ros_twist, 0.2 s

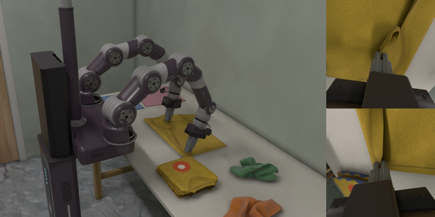R 414 -149 810, -40 -1 -92, 92 2 -40, 4. L 480 158 818, -21 0 -98, -98 -2 21, 4. Base. Camera -367 -1272 1648, 45 79 -42, 87 -48 3

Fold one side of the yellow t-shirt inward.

right_twist: {linear: {x: 0.005, y: 0.000, z: -0.007}, angular: {x: 0.00, y: 0.05, z: 0.00}}
right_gripper: {position: 0.001}
left_twist: {linear: {x: 0.018, y: 0.000, z: -0.031}, angular: {x: 0.00, y: 0.00, z: 0.00}}
left_gripper: {position: 0.002}
cmd_vel: {linear: {x: 0.000, y: 0.000}, angular: {z: 0.00}}
